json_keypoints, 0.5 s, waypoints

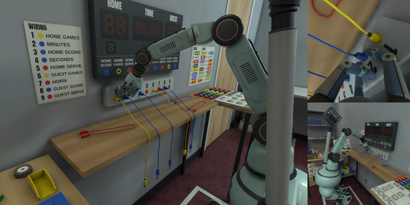R 597 140 993, 49 0 -87, 87 -1 49, 38, tips 0 28 103, 23 13 147, -23 13 147. Base. Camera -92 719 1262, 62 -72 -32, -74 -67 5
{"arm": {"points": [538.1, 140.2, 1097.9, 571.2, 140.5, 978.9, 622.2, 140.1, 1007.5], "thumb": [0.0, 28.3, 102.6], "index": [23.4, 13.0, 146.6], "middle": [-23.3, 12.9, 146.7]}, "base": [0.0, 0.0, 0.000]}

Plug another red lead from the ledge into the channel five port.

{"arm": {"points": [510.8, 185.0, 1131.0, 536.2, 196.7, 1010.6, 585.7, 213.3, 1036.9], "thumb": [0.0, 28.2, 101.9], "index": [23.4, 12.4, 146.4], "middle": [-23.5, 13.0, 146.7]}}
